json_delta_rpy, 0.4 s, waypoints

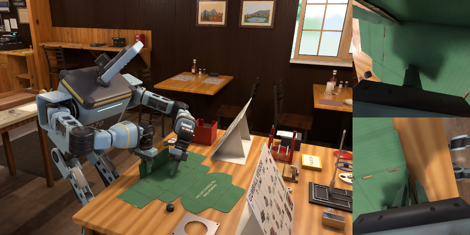R 470 -57 37, 0 0 -100, -100 1 0, 24. L 577 20 15, 1 -52 -85, 1 85 -52, 0. Base. Camera 1292 -990 759, -54 77 -34, 82 57 1

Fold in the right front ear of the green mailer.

{"right": {"position": {"x": 0.0, "y": 1.0, "z": -1.3}, "rotation": {"roll": -0.1, "pitch": 0.6, "yaw": 0.2}, "grip": 0.00}, "left": {"position": {"x": -1.8, "y": 0.2, "z": -16.9}, "rotation": {"roll": 1.0, "pitch": 0.7, "yaw": 0.0}}}
